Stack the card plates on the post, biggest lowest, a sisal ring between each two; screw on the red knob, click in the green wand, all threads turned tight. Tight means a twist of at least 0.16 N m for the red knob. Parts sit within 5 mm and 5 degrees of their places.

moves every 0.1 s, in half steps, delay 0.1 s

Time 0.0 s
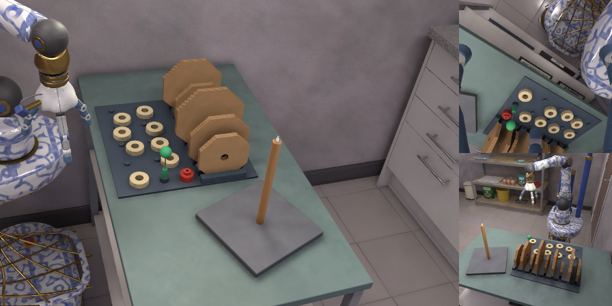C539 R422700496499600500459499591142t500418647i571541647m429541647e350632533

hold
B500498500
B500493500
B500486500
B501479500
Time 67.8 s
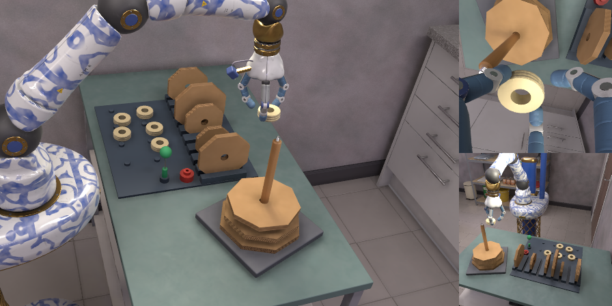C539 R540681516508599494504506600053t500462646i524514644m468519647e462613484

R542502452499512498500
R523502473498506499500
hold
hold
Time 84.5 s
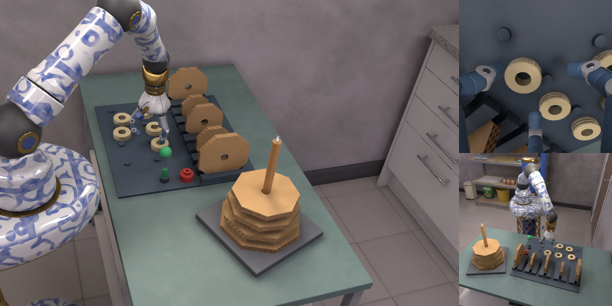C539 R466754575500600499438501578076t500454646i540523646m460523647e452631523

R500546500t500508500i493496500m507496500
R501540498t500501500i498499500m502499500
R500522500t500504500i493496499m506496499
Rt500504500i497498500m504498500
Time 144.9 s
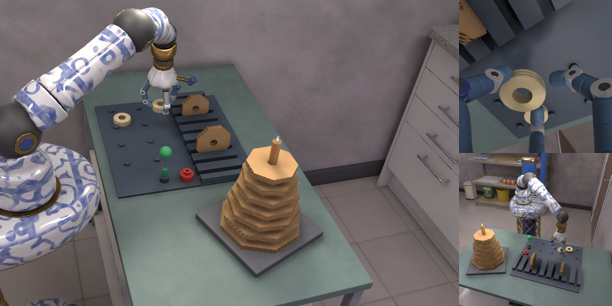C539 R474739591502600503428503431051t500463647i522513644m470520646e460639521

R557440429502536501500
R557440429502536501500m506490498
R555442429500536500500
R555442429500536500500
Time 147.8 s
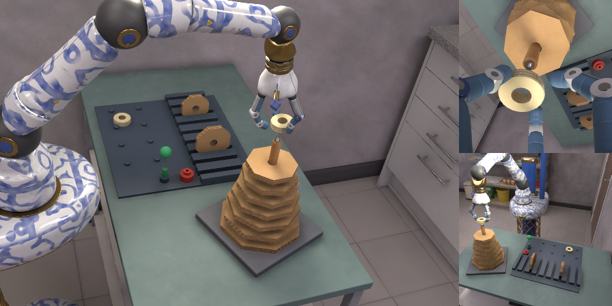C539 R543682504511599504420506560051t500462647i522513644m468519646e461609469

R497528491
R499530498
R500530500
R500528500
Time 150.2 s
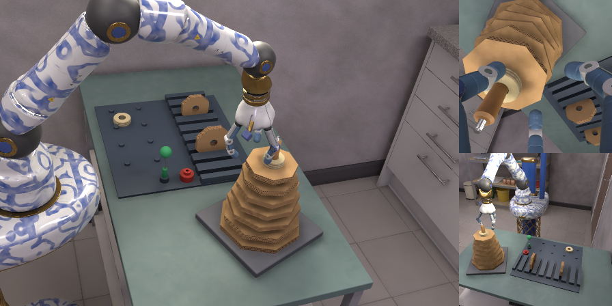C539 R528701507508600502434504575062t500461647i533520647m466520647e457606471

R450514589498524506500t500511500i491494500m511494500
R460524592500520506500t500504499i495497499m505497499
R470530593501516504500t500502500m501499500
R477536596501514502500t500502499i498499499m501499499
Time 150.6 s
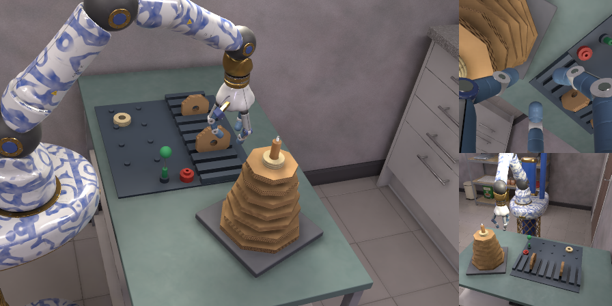C539 R519705524505600500445503584043t500470647i525515647m474515646e457608482

R484542595501512502500t500506499i495497499m506497499
R486546594501510502500t500501500i499499500m502499500
R489548593501508502500t500502500i498499500m502499500
R491550591499508502500t500498501i502501501m499500501
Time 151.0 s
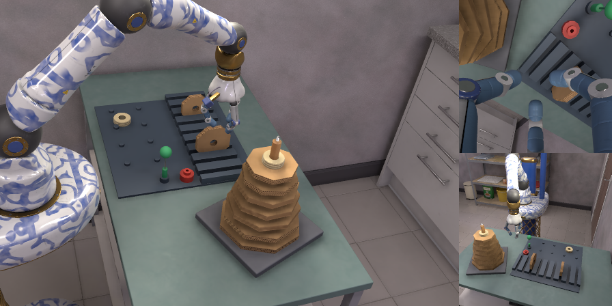C539 R515714545503600499453502588036t500474646i522513646m477513646e462617495

R493552592499510502500
R492550589502512501500t500499500
R491548585502514501500
R491542572502512501500
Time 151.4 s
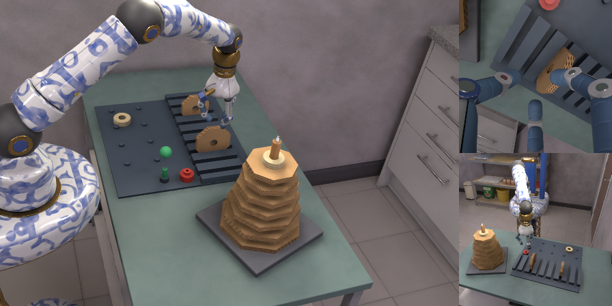C539 R512725565501600499460502592039t500473647i524514647m476514647e465631509

R492532554502510501500
R496516528502506501500
hold
hold
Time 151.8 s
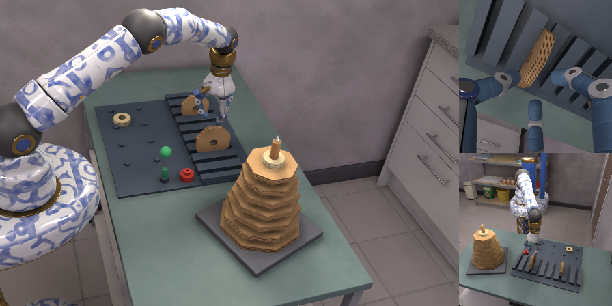C539 R511731575500600499466501594039t500473646i524514647m476514647e466638515

hold
R500514500
R500532500t500502500i497499500m503499500
R500540500t500505500i496497500m505497500
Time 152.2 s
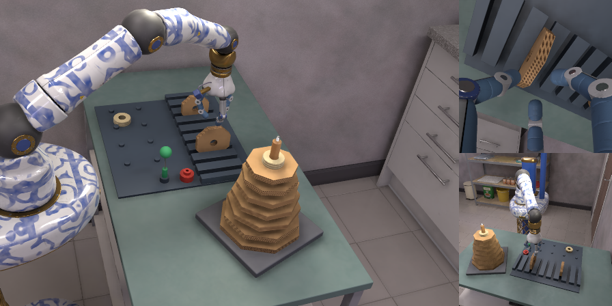C539 R511735575500600499466501594038t500473646i524514647m477513647e466639515

R501542498i495497500
R501538498t500505500i495497500m505497500
R500528500t500505500i495497500m505497500
R500516500t500505500i495497500m505497500
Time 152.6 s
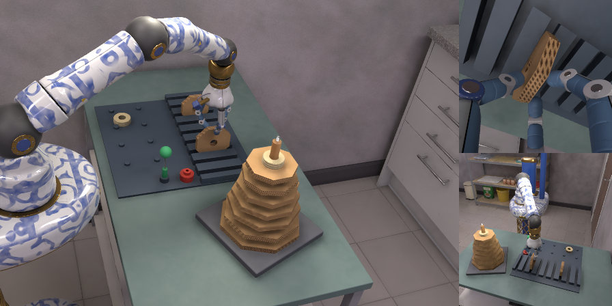C539 R511742575500600499466501594026t500479646i518510647m482510647e467644516

Rt500505500i495497500m505497500
Rt500499500i495497500m501500500
Rt500503498i495497497m505497497
Rt500510495i489493493m512492493
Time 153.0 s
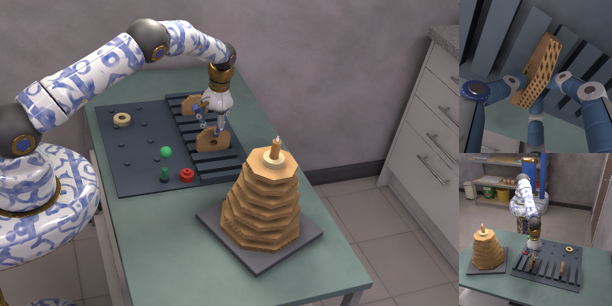C539 R511743575500600499466501594020t500480647i514509648m485509647e468644516

Rt500517492i484489489m518488489
R500494500t500517492i483489489m517488489
R500474500t500517492i488489491m512489491
R500454500498500499500i490490492m510489492
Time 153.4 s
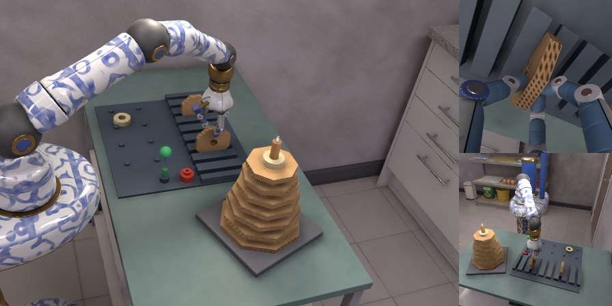C539 R511742575500600499466501594009t500482646i506507643m493507644e467643516

R501450498492498498500i491489493
R504454495485498493500t500516492i489490491m512490490
R510452486477496487500
R517444478469494484500
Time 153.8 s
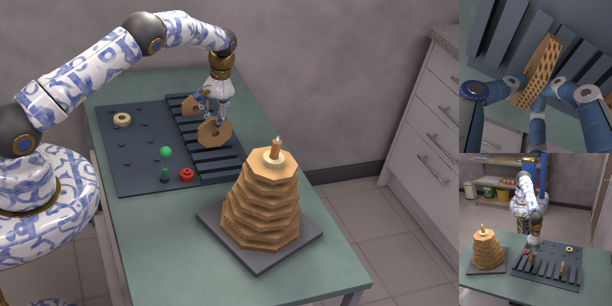C539 R512730573506599489465513593009t500482646i506507643m494507643e463639518

R521440473467494484500i489490492m511490492
R524440468466494481500
R527440466466494481500
R527440464466494481500
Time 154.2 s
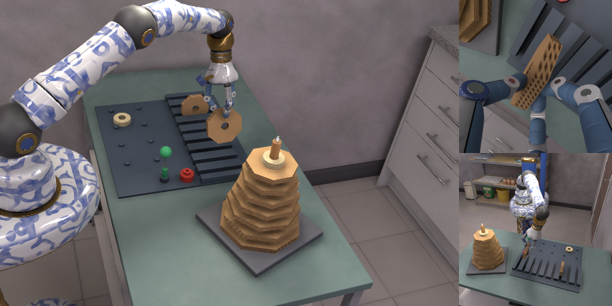C539 R517718566519593469464536586009t500482646i506507643m494507643e458640523

R530440463464494481500
R531438461464494481500
R532440462466494481500
R533440460466494481500
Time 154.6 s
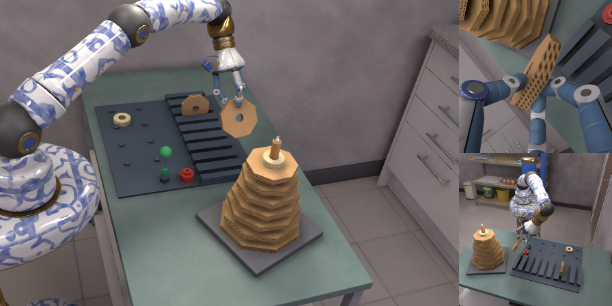C539 R526702557535577446468564570009t500482646i506507643m494507643e455642527

R533440460466494481500
R534442458464494481500
R534444456464494481500
R530448455466496481500
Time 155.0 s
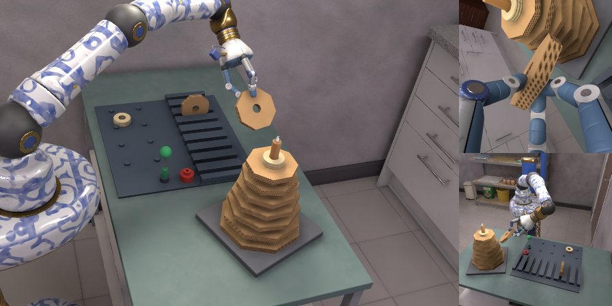C539 R533690549546558433475581552009t500482646i506507643m494507643e454642528

R528452454466494481500
R527458452466494481500
R524468449466494481500
R519480443466494481500
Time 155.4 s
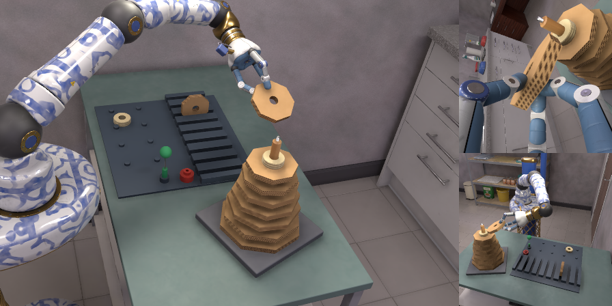C539 R541679537557528423487596526009t500482646i506507643m494507643e451639528

R510494438466494481500
R503508436467494484500
R498516443473496486500
R495520455480498490500
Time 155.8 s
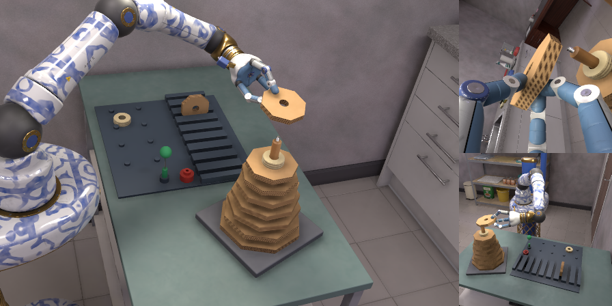C539 R542679523562502422500600503009t500482646i506507643m494507643e448637529

R495514475489498495500
hold
R498500499
hold
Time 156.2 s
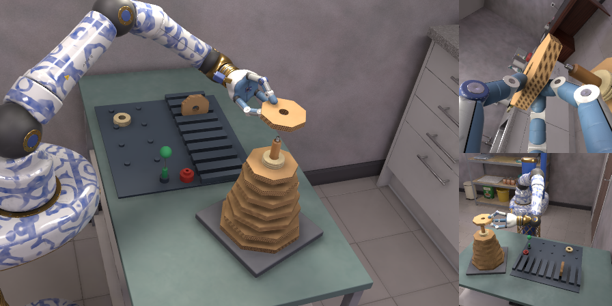C539 R542680520563497422502600498009t500482646i506507643m494507643e447637530

R499502496
R497512482502502501500
R495522467
R495526461503500503500
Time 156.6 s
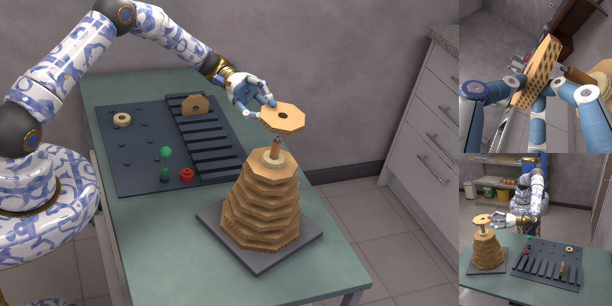C539 R541683516562497422502600498009t500482646i506507643m494507643e448637530

R495526463
R497528476
R500528494502500501500
R500526500
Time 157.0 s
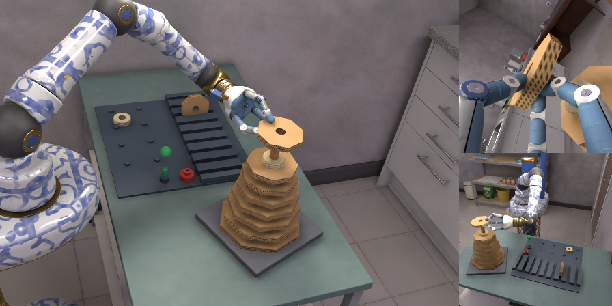C539 R541689511563500422501600500009t500482646i506507643m494507643e448637529

R498522499
R496518505t500511495i495494496m505493496
R495512509t500501499i507500501m493500501
R497510503t500494500i515505503m485505503
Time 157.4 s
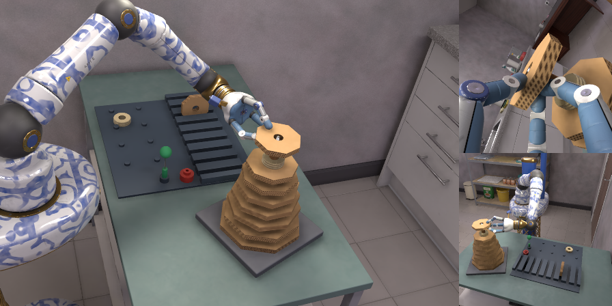C539 R540694512563500422501600500013t500480646i509508644m492508644e449640530

R501510498t500493500i516505503m484505503
R501512498t500493501i515505503m485505503
R500514500t500497500i506502501m494503501e509504497
R500514500507500506500i501501500m499501500e509492490
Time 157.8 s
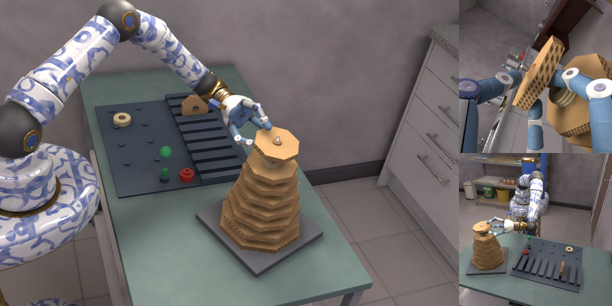C539 R540696512563500422501600500038t500473647i524513647m476513647e450641530

R501514498515500511500t500501500
R501514498519500514500
R502514499520500517500
R502514499519500514500
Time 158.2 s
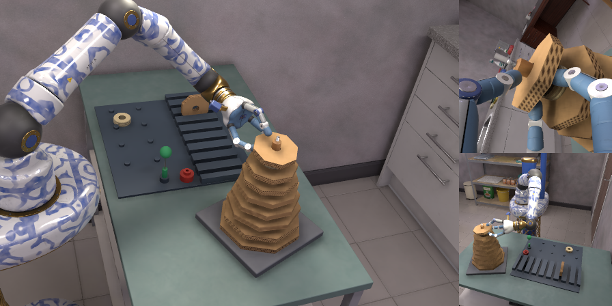C539 R540700512562516423490599513037t500474647i523513646m477513647e451636527

R501512496515500511500
R501506498508500507500
R500500500503500503500
hold
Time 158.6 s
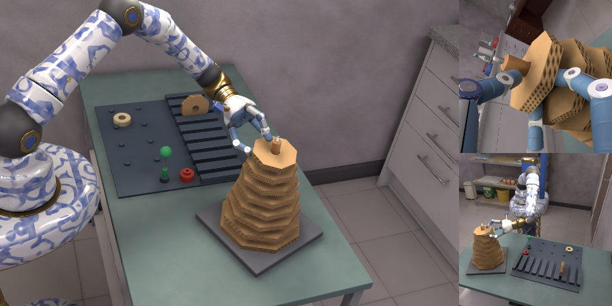C539 R541702511561525425485597520036t500474647i523513646m477513647e452633524

hold
R486498519
R469496539
R458498550502494507500
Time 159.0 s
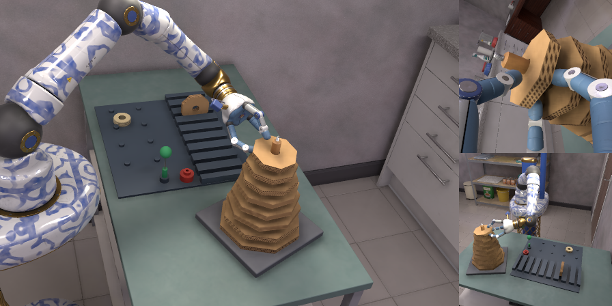C539 R537702515561525425485597520036t500474647i523513646m477513647e450633526

R451504552506486516500
R441514555506482523500
R433522561506478527500t500497500i502501500m498501500
R430528565508476530500t500491500i507504500m493504500
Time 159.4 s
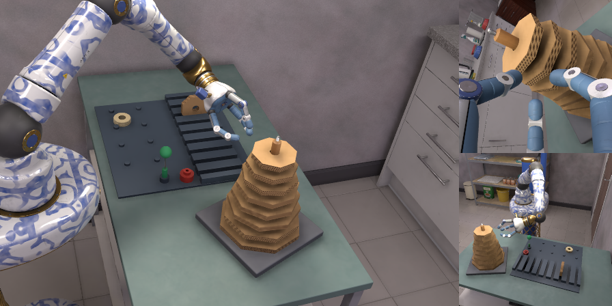C539 R522706530566540436464591520039t500473647i524514646m476514647e443626525

R430528560508478530500t500486500i511507500m488507500
R429532562508478530500t500483500i514508500m485508500
R430534560508478530500i511507500m489507500
R430534560510478530500i507504500m493504500
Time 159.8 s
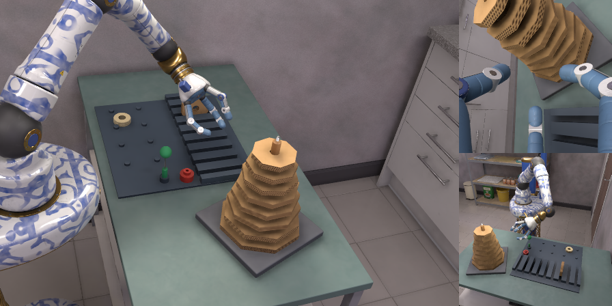C539 R506714543565558450441579516073t500455647i538522647m462522647e438621524

R430534560510478530500
R428536558508476530500
R430538558508476530500
R430538558508478530500
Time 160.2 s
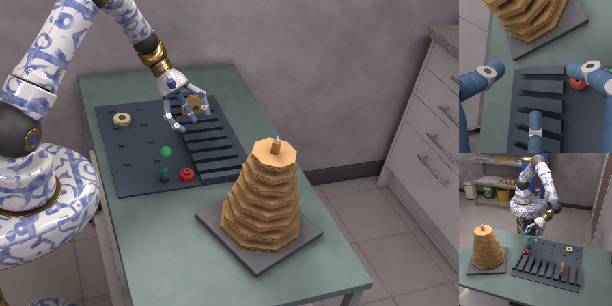C539 R492722555559572463425566508076t500454647i540523647m460523647e436620523

R430538558510478530500
R430538558510476530500
R431540556508476530500
R431540556508478530500
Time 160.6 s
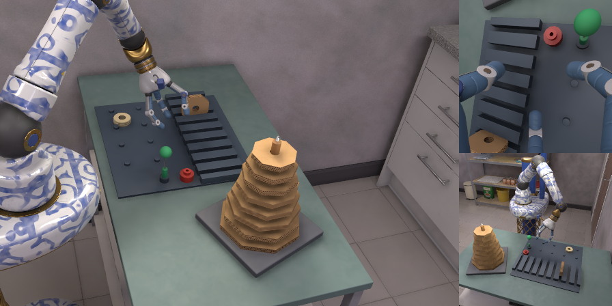C539 R473732569545587478411545495076t500454647i540523647m460523647e436621525

R431540556510478530500
R431540556510476530500
R433540557510476530500
R435542558510478530500
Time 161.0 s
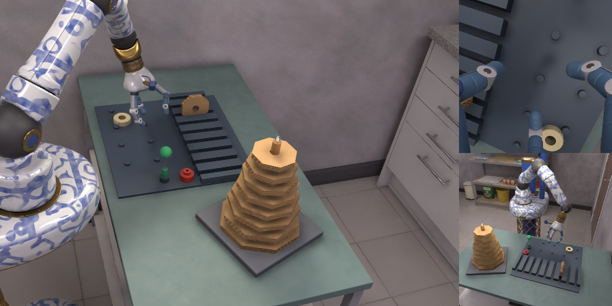C539 R459740581529595488405527482076t500454647i540523647m460523647e440626527

R433540557508478530500
R432540559508476530500
R435540556510478528500
R446534546510482524500
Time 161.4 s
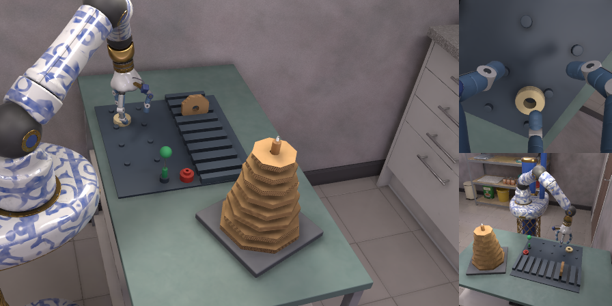C539 R441750594507600497407506465076t500454647i540523647m460523647e444636532

R460524534505486518500
R480512519503492511500
hold
hold
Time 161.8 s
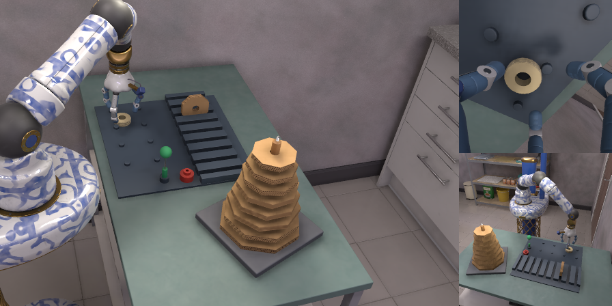C539 R437753598500600499408500460076t500454647i540523647m460523647e446642533

hold
hold
R501520498
R501540498t500503500i498498500m502499500
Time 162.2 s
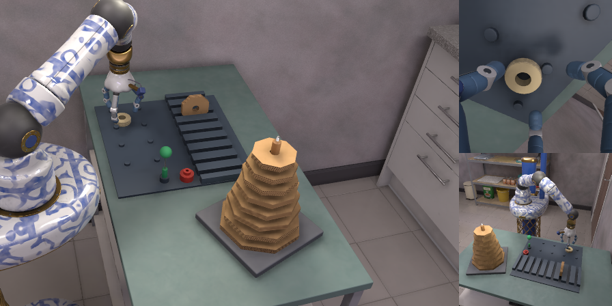C539 R437754598500600499408500460076t500454647i540523647m460523647e446643534

R500546500t500509500i493496500m507496500
R498540499t500502500i498499500m502499500
R498522499t500505499i493496499m507496499
Rt500504500i497498500m503498500
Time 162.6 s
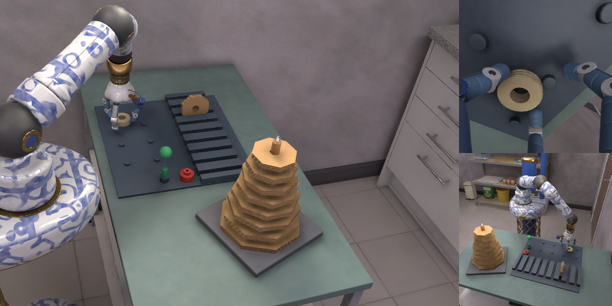C539 R437763598500600499408500460063t500460646i534520646m465520646e446648536

Rt500505500i496498500m504497500
Rt500501500i499499500m502499500
R501496498t500503499i495497499m507496498
R501482498t500506498i493496498m509495497
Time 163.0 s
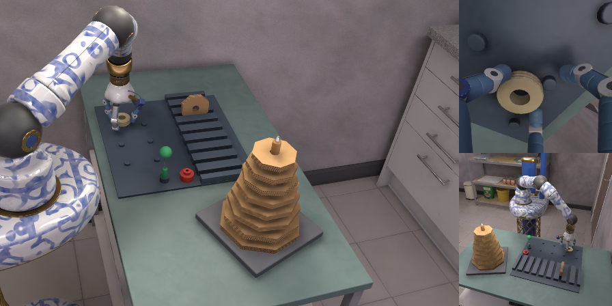C539 R437762598500600499408500460060t500461647i531518646m467520647e446648536

R505466497500504500500m508495498
R517460484501516498500t500508499i495497499m508493499
R534458471501526498500m506492499
R548454458501532498500t500507499
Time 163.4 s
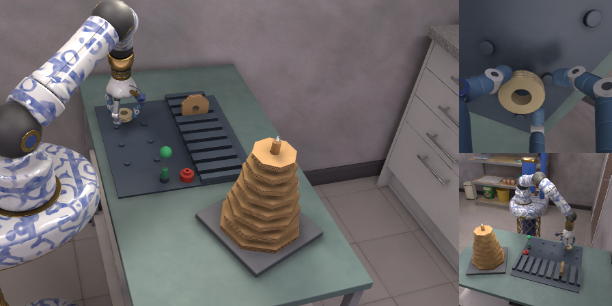C539 R442753593502600500404501474052t500463647i524514644m469521646e447640532

R556452452501536498500m506491498
R562448448501538498500
R564448446499538498500t500505498i501501500m504491498
R564448446499538498500t500505499i502501501m504492499
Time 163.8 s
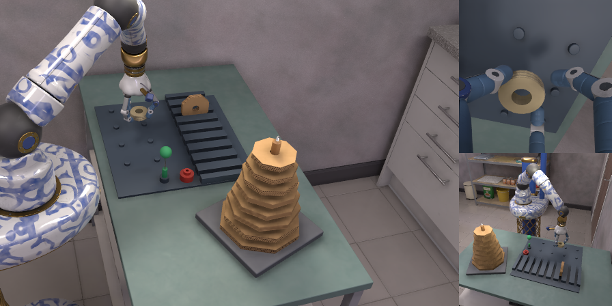C539 R454743584503600500400503499052t500463647i524514644m469520646e451628521

R564446446501536498500t500505499m503492499
R565444444501536498500t500507499i499500500m506491498
R565444442499538498500i498499499
R565444444499538498500t500508498
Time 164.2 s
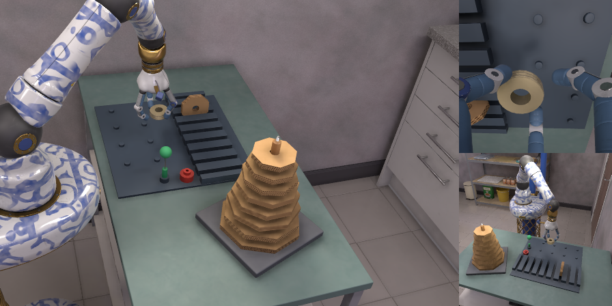C539 R471729570505600500405505531053t500462647i524514645m468520647e452617510

R565444442501536498500
R567442443501536498500
R568440441501538498500
R567440443501538498500
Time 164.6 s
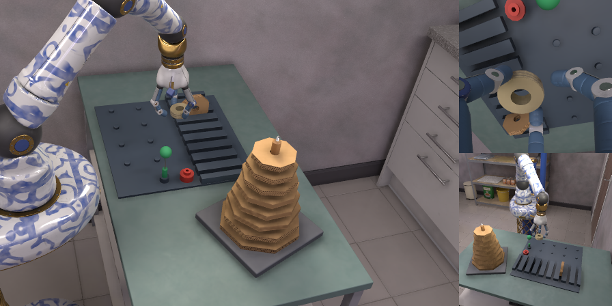C539 R484718559507600499416506554052t500463647i524514644m468520647e451610498

R568440441499536498500
R568440441499536498500
R568440441501538498500
R568440439501538498500
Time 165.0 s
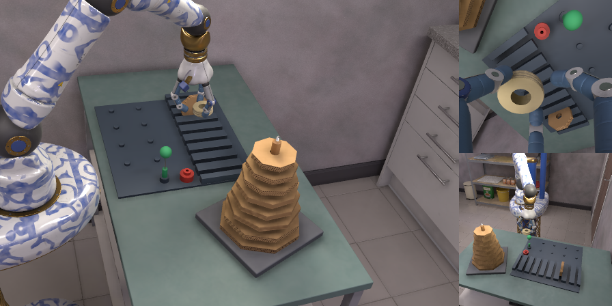C539 R500705547508600498435507576052t500463647i524514644m468520647e450606490

R568442441499536496500
R570444440499536496500
R570444440501536498500
R571446438501536498500
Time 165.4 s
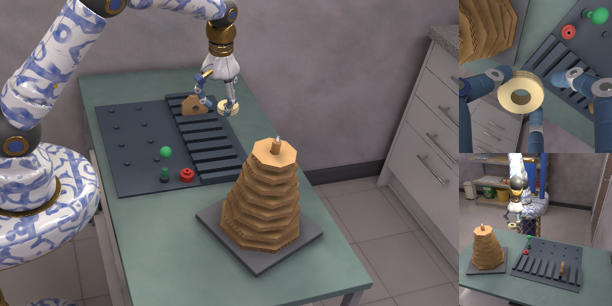C539 R518690532509600496462507592052t500463647i524514644m468520647e451605486

R572452436501538498500
R572458434501538496500
R575466433499538496500
R575476433499536498500
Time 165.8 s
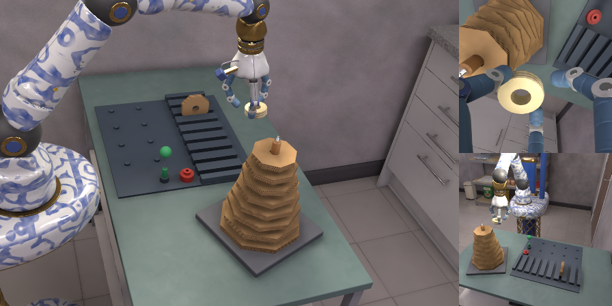C539 R534681518509599494491507599052t500463647i524514644m468520647e457608483

R573486437501536498500
R562496446501530496500
R546502459499522496500
R523502478499512498500
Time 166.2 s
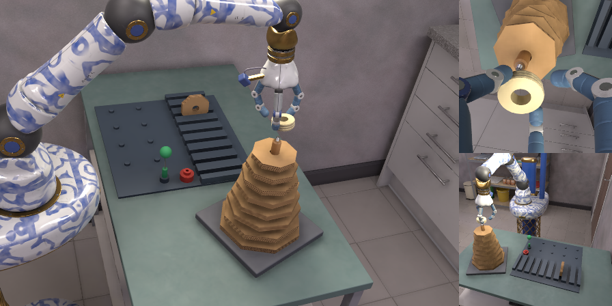C539 R547681508509599492511507599052t500463647i523514644m468520647e465615481

hold
hold
R500498500
hold
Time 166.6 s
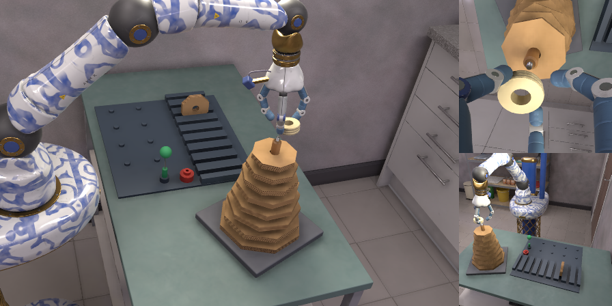C539 R547681507510599492512507599052t500463647i523514644m468520647e466615481

R498502499
R484508499
R471516498
R476524497
R490530499
